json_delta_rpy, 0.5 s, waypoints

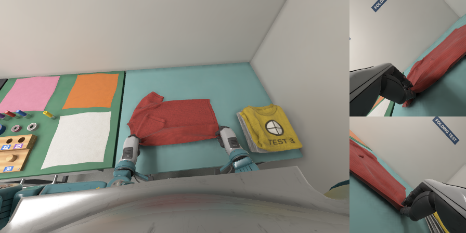R 328 -224 24, 50 0 -87, 87 -1 50, 0, tips 15 36 125, 21 50 125, 4 51 125. L 330 132 24, 50 0 -87, -87 1 -50, 0, tips 15 -36 125, 22 -49 125, 5 -48 124. Base. Head -6 60. Camera 124 -7 578, 50 -5 -87, -10 -99 0

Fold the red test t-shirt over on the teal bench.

{"right": {"position": {"x": 0.0, "y": -1.0, "z": 3.1}, "rotation": {"roll": -0.1, "pitch": -0.5, "yaw": 0.0}, "grip": 0.12, "thumb": {"thumb_x": 0.0, "thumb_y": -10.0, "thumb_z": 0.0}, "index": {"index_x": 0.0, "index_y": 18.0, "index_z": 0.0}, "middle": {"middle_x": 0.1, "middle_y": 17.1, "middle_z": 0.0}}, "left": {"position": {"x": -0.1, "y": -1.0, "z": 1.0}, "grip": 0.10, "thumb": {"thumb_x": 0.0, "thumb_y": 9.0, "thumb_z": -1.0}, "index": {"index_x": 0.0, "index_y": -18.0, "index_z": 0.0}, "middle": {"middle_x": -1.1, "middle_y": -17.1, "middle_z": 1.0}}}
